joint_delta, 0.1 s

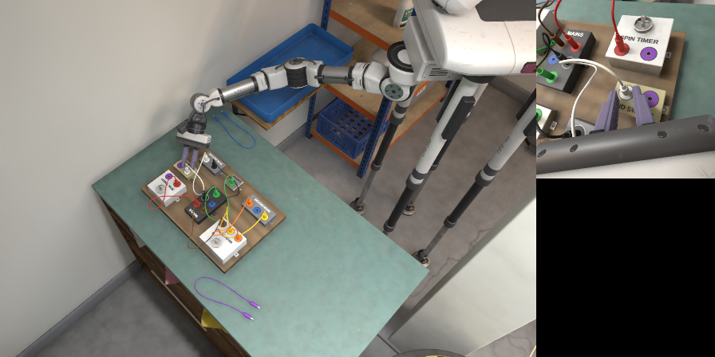R joints 32 72 -80 56 -73 59 -58, 950 105 65, 25 67 -70, 94 -35 0, 21. Torso joints 690. Base. Camera 741 1018 1385, -5 -54 -84, -100 5 2

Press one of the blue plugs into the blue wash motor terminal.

R516531489530490521539500 B500500500
